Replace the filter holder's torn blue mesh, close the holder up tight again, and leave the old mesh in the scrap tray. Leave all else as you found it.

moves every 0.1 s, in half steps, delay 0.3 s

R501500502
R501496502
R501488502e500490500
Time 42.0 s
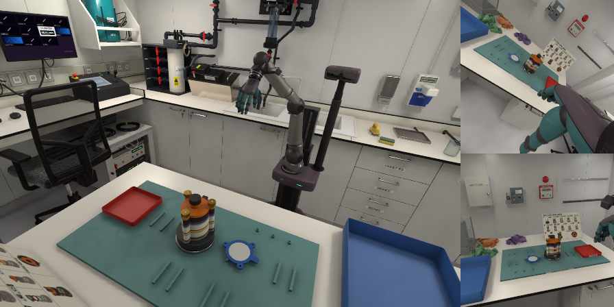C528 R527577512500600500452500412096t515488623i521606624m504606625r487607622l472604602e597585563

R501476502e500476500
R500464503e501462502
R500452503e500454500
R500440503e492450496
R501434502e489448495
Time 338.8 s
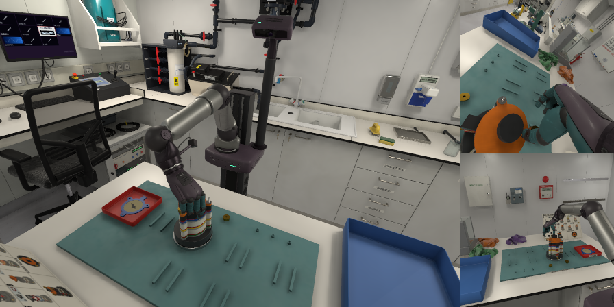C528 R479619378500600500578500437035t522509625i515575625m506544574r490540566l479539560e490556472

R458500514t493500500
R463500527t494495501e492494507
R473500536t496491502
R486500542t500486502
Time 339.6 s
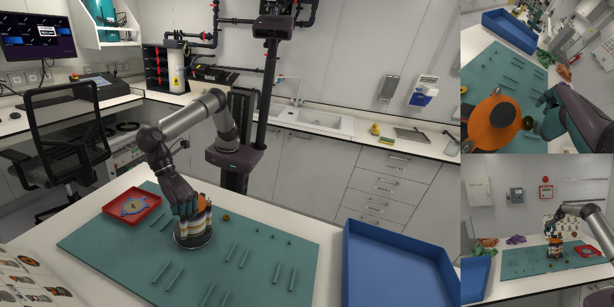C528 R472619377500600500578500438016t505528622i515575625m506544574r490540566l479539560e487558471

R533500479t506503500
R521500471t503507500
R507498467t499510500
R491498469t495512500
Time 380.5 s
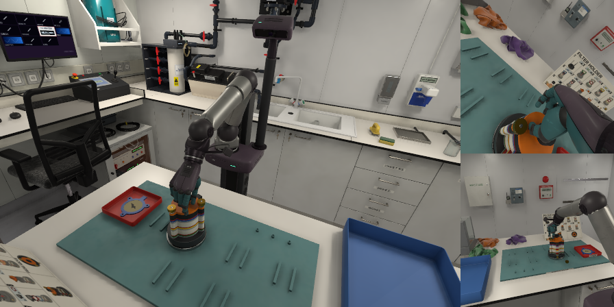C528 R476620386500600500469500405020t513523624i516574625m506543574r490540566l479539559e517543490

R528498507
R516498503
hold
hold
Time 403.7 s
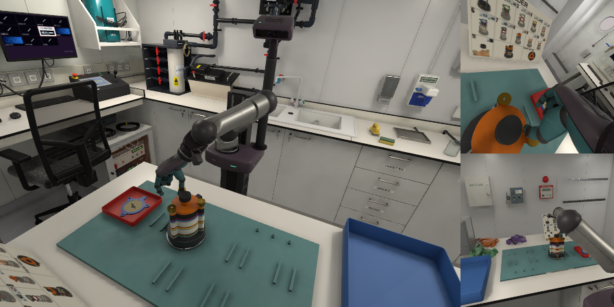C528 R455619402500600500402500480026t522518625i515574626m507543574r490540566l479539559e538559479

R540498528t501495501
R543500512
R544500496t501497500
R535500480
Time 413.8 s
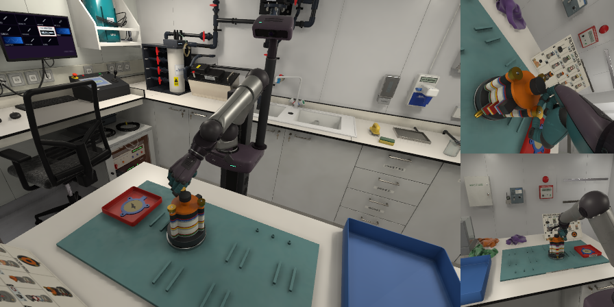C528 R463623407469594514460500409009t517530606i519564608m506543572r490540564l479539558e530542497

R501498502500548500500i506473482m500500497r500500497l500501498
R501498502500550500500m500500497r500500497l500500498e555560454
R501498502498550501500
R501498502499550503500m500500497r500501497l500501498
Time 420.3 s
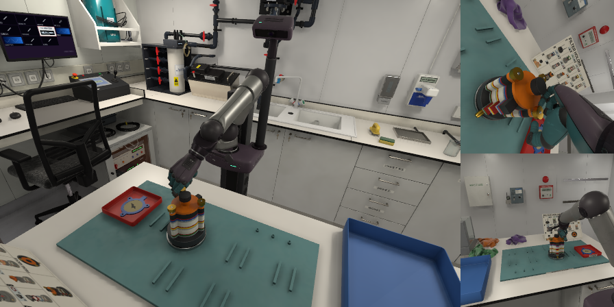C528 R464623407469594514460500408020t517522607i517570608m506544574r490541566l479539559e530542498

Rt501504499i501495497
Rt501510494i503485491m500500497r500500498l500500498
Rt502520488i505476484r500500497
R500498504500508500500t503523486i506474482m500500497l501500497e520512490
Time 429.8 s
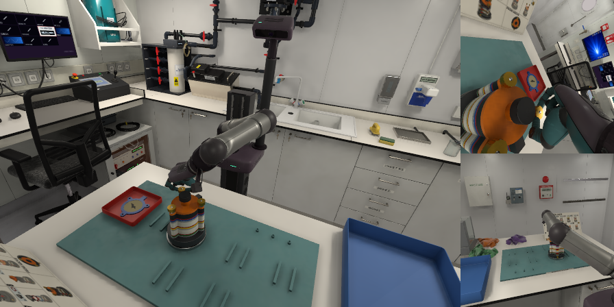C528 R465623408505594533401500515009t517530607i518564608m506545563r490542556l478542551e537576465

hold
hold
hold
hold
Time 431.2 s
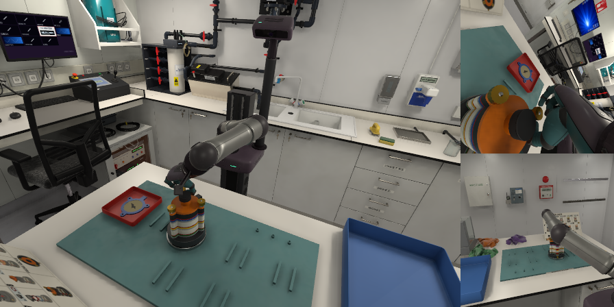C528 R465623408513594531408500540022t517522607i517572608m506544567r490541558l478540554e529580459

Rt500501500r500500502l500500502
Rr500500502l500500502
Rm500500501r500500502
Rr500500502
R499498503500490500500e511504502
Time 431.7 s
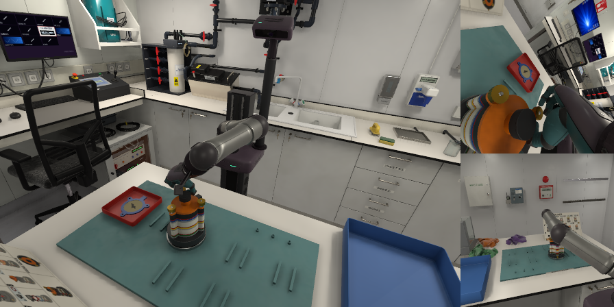C528 R465623408513594531408500540021t517522606i517572607m506543574r490540563l479539559e529580460

R498498501500470500500r500500501
R500498500500446500500
R500498500500422500500
R501498502500406500500
R499498503500396500500
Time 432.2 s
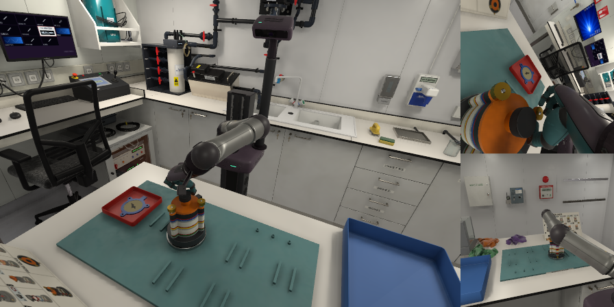C528 R465623407511594532405500532020t517522606i517572607m506543574r490540566l479539560e531580460

R500498504500392500500e550424592
R500500504498390501500
R500500504499392503500
R500500504499392503500
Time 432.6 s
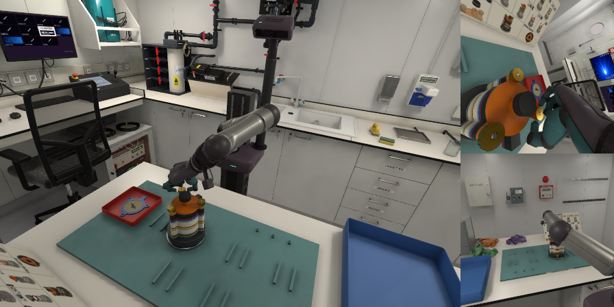C528 R465623407494594534402501481020t517522606i517572607m506543574r490540566l479539560e542571470

R500500504499400503500
R500500504498414501500
R498498505498436501500
hold
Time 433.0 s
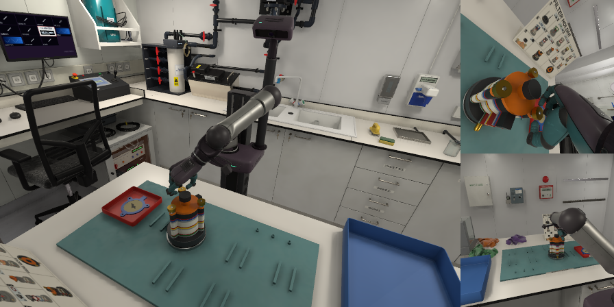C528 R464623407476594525431501428020t517522606i517572607m506543574r490540566l479539560e543556486

hold
hold
hold
hold
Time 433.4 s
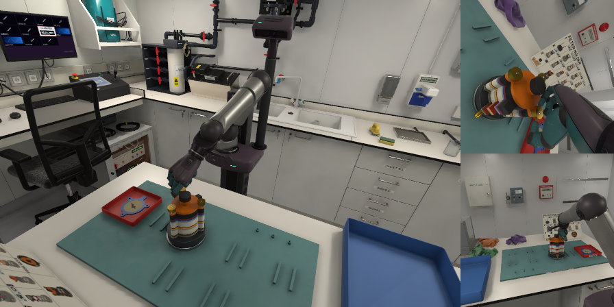C528 R463623407469594515459500409020t517522606i517572607m506543574r490540566l479539560e532544496

Rt501506500i501494500
Rt501512500i501488500
Ri501488500
Ri499500500
Rt501504496i502491494m500500498r500500499l500500499
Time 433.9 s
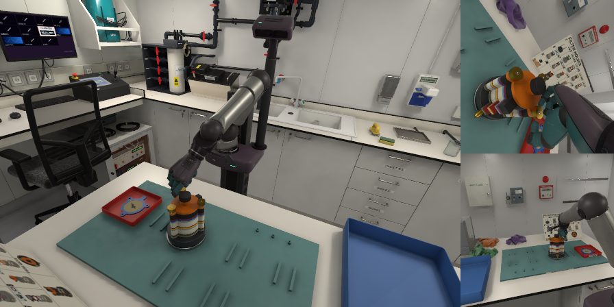C528 R463623407468594514460500408019t517523606i517570608m506543574r490540566l479539560e531543497

Rt502515491i504481488m500500497r500500497l501500497
R499500503500502500500t503522486i506474482m500500497
R501498504500514500500i505476484m500500497r500500497
R503498503500530500500t503525486i505474483m500500497r500500497l501500497
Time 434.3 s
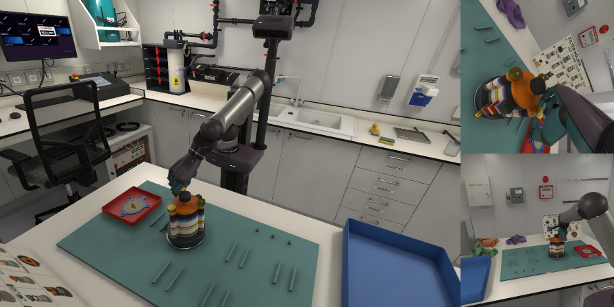C528 R463623407469594514460500409010t517530607i517566608m506543574r490540566l478539560e531543497

R503498503498542501500m500500497
R501498502498548501500m500500497r500500497
R501498502498550501500m500500497r500500497l500500498
R501498502500552500500
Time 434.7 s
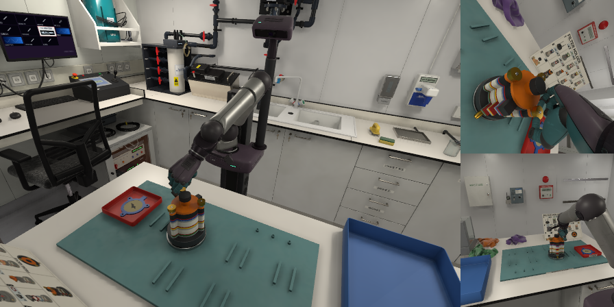C528 R463623407470594516454501411009t517530606i518565607m506543570r490540562l479539556e534545495

R501498502500552500500i506473482m500500497r500501498l500501498
R501498502500550500500
R501498502500550500500
R501498502500550500500m500501498r499501499l500501499e516556451
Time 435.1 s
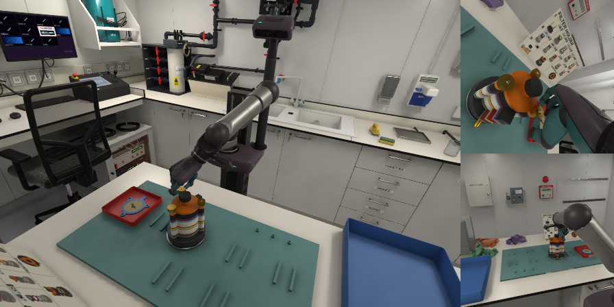C528 R464623407475594524431500427009t517530606i517565608m506543566r490540559l479539554e542553489

R501498502500552500500
R501498502500550500500
R500498500500550500500m500501500r500501499l500501499
R500498500500550500500
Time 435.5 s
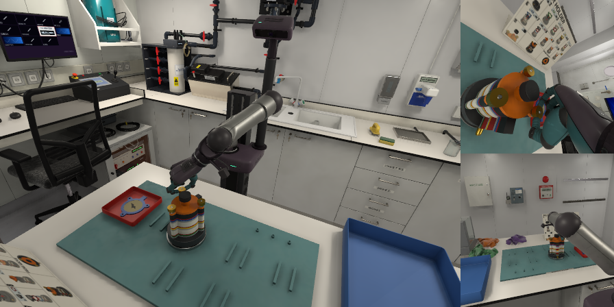C528 R464623408483594530414500449009t516530606i518565608m506544564r490541557l479540552e545562481

R500498500500552500500
R498498501500552500500
R498498501500550500500
R498498501500550500500
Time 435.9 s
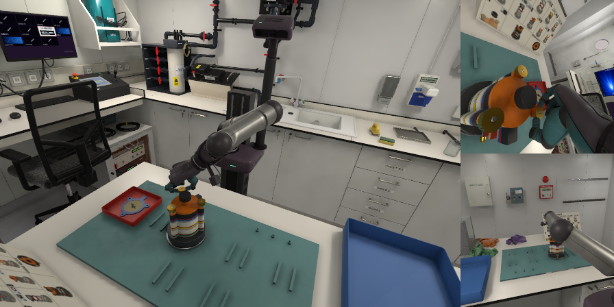C528 R464623408492594533403500476009t516530606i518564608m506545563r490542556l478542551e545569474

R498498501500550500500
R498498501500550500500
R498498501501550497500
R498498501501548497500
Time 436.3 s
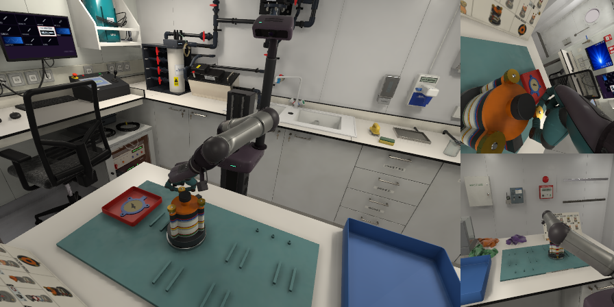C528 R465624408501594534400500504009t516530607i518564608m506545563r490542556l478542551e540575467

R498498501501536497500
hold
hold
hold
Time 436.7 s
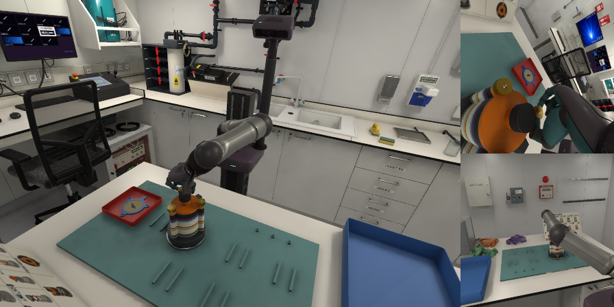C528 R465624408510594532405500532009t516530607i518564608m506545563r490542556l478542551e533579461

hold
Rt504520489i504479488r500501500
Rt501507497i501492497
Rt500499500i500501500r500499500
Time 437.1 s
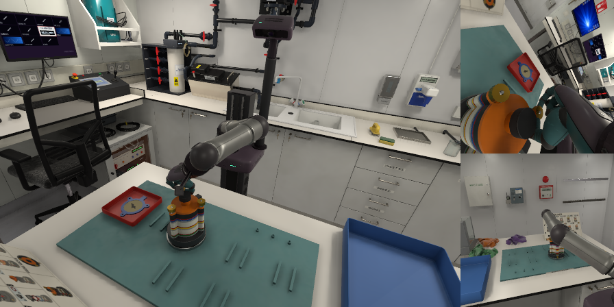C528 R466624408514594532408500540009t516530607i518564608m506545563r490542556l478542551e530580459

Rt500497501i500503500r500499500
Rt500495500i500505500
R497498503t500492501i499507500m500499505r500500503l500498504
Rt501493500i499505500m500500506r500499504l500499503
Rt501497499m500500506r500499507l501498506
Rm500500506l500500503
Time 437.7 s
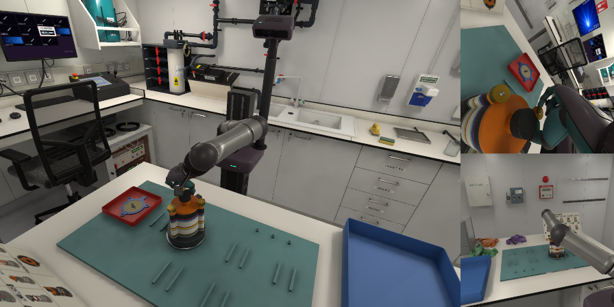C528 R465623407514594532408500540016t515526607i518568608m506545563r490541556l478542551e529580459

Rt501502499i500499499m500499505r500500504l500500503
Ri500499500m500499504l500500502
Rr500500502
Rr500500502
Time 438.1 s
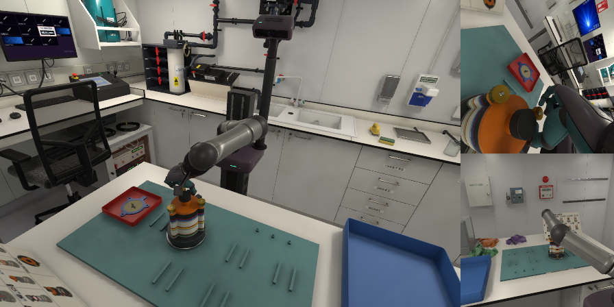C528 R465623407514594532408500540022t516521606i517572608m506544571r490540563l478540557e529580459

Rl500500501
R499496503
R499480503
R501464502498496501500l501499501
R506446498498474501500e517480517
R514440491500446500500
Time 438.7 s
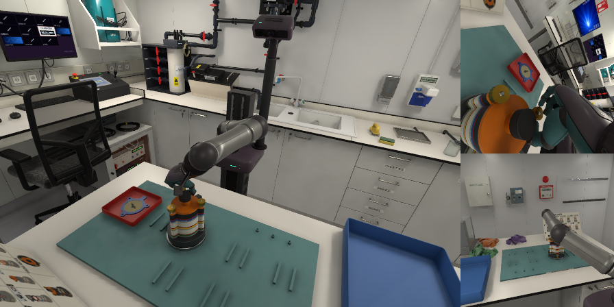C528 R465623407514594532408500540020t517523606i517571608m506544574r490540566l478540559e529580459

R522452485500418500500
R529470481500398500500
R531486480500388500500
R531494480499384503500
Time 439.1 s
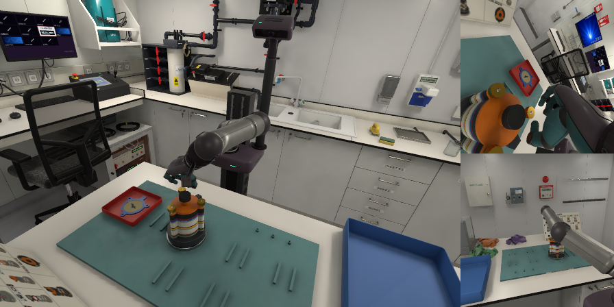C528 R466615406508594533403500523020t517523606i517571608m506544574r490540566l479539560e531577462

R531498480499382503500e538422601
R529500481498382501500e511414603
R529500481498382501500
R529500481498382501500
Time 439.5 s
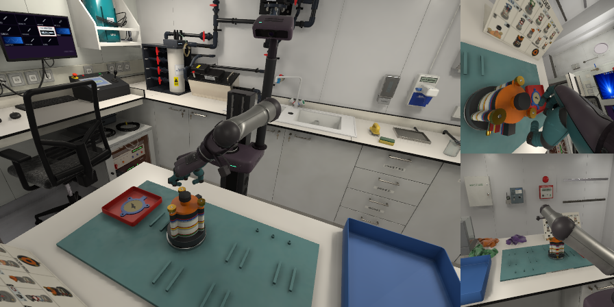C528 R470613402488594532407501462020t517523606i517571608m506544574r490540566l479539560e543566475

R528500483498382501500
R528500483498382501500
R526498484497384499500
R526496484497386499500
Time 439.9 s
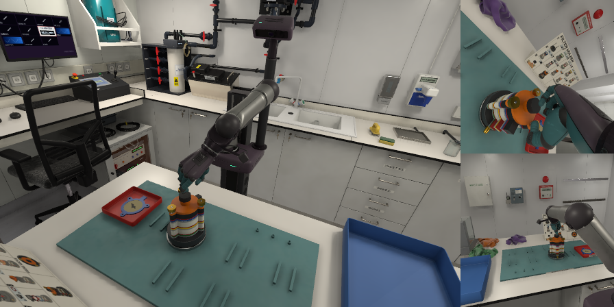C528 R475613398471594518451501413020t517523606i517571608m506544574r490540566l479539560e541551491

R524494485496388500500
R522494483495392498500e387484502
R517506487495412498500
R511522489495440498500
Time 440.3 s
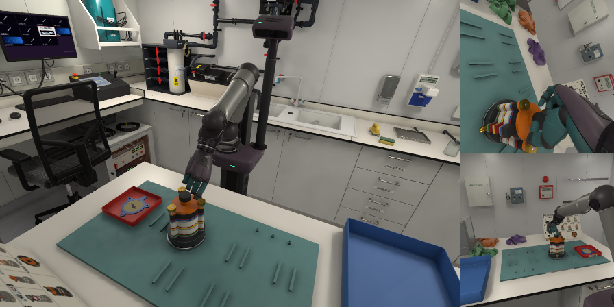C528 R479614394466594498514503401020t517523606i517571608m506544574r490540566l479539560e520538501

R505526496497468497500
hold
R499508503
hold
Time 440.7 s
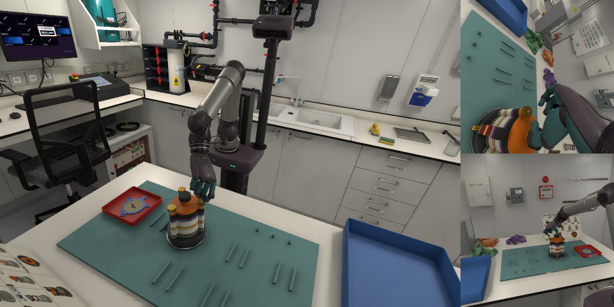C528 R482616391471594481557501418020t517523606i517571608m506544574r490540566l479539560e505536501

hold
hold
hold
R500508504
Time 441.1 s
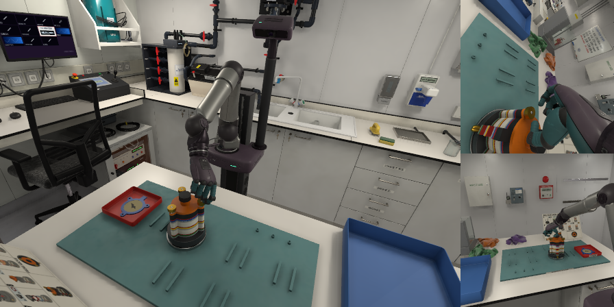C528 R482618391473594480559500420020t517523606i517571608m506544574r490540566l479539560e503536500

R500520504
R500530504
R501530504
R501522504
hold
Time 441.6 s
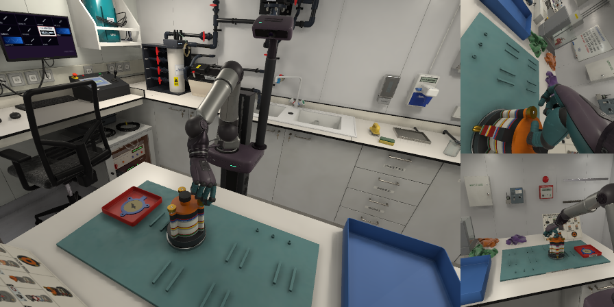C528 R482620391473594480559500420020t517523606i517571608m506544574r490540566l479539560e503536499

hold
Rt501506500i501494500
Rt501512500i502488500
hold
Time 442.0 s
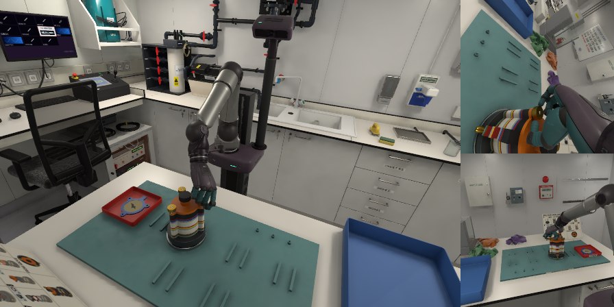C528 R482623391473594480559500420020t517523606i517571608m506544574r490540566l479539560e502537498

Rt500506500i500499499
Rt500505496i501490494m500500499r500500498l500500498
Rt501515491i503481487m500500497r500500497l500500497
R499498503498502501500t503522486i506474482l501500497
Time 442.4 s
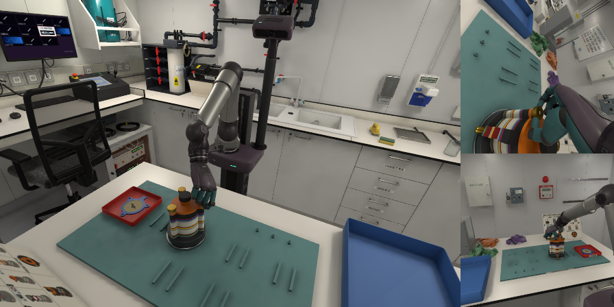C528 R482623391473594480559500419010t518529607i518565610m506544574r490540566l479539560e502537498

R500496504498516501500i503476484m500500497r500500497l501500497
R500496504498532501500t504526485i498477487m500500497r500500497
R496492501498544501500t505525486i503476486m500500497l500500497
R496492501498548501500m500500497r500500497
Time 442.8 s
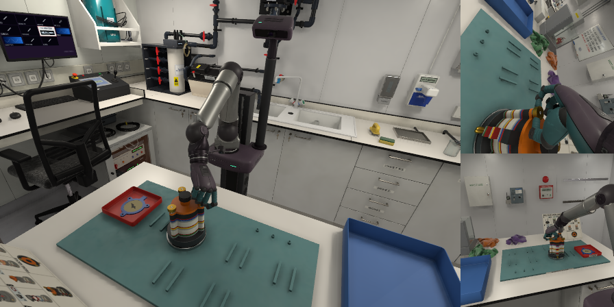C528 R482624391473594480559500419008t516530606i522562606m506544571r490540563l479539557e502537498

R496494501500550500500i505475484m500500497l500501498
R494496502500550500500m500500497r500501497l500501498
R494496502500552500500
R494494502498552501500t503523486i505475484m500500497r499501498e591526485
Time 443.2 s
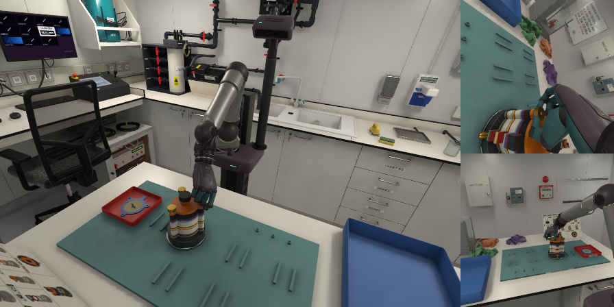C528 R483624391468594487539500408007t517531606i518563608m506544568r491540560l479539554e508537499

R494494502499552503500i505475485m500501498r499501498l500501499
R494494502499552503500
R495496504499552503500
R495494504498552501500t502522487i504476485m500501499r500502499l500501499
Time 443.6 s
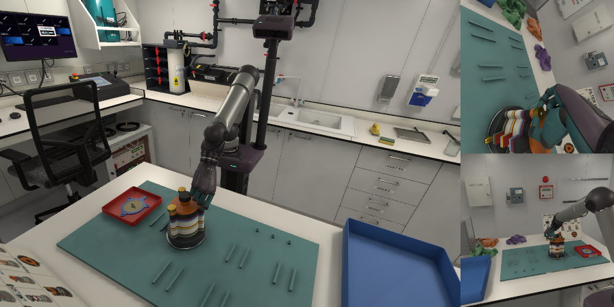C528 R482624392467594497511501401007t518531606i518563607m506544564r490541557l479540552e519539497

R495494504498550501500
R495494504500550500500
R495494504501552502500i504477486
R495494504501552502500t502521488
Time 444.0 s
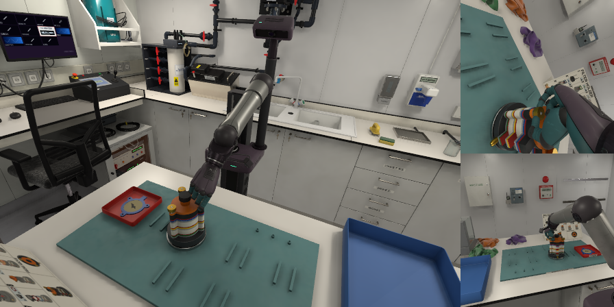C528 R482624392467594506483500402008t518531606i519563608m506545563r490543556l478541551e534546494

R495494504499552503500
R494494507498552501500
R494494507500552500500
R494494507500552500500e524562457
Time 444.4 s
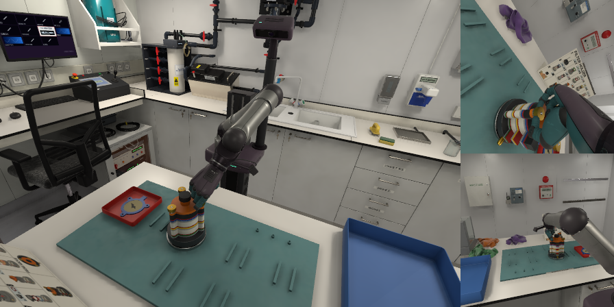C528 R483624392469594516456501410008t518531606i518563608m506545563r490543556l478542551e545555489

R494494507500552500500
R496494506501548502500
R496496506501536502500
hold
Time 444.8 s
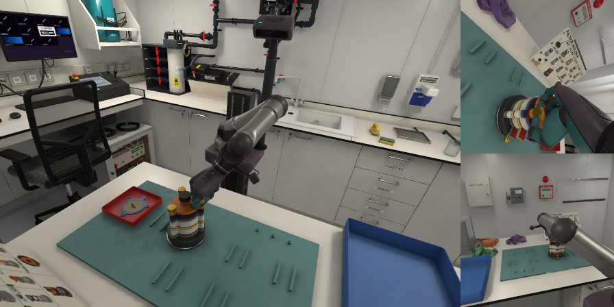C528 R483624392475594523432500426008t518531606i518563608m506545563r490543556l478542551e551564483

hold
R496494506
hold
hold
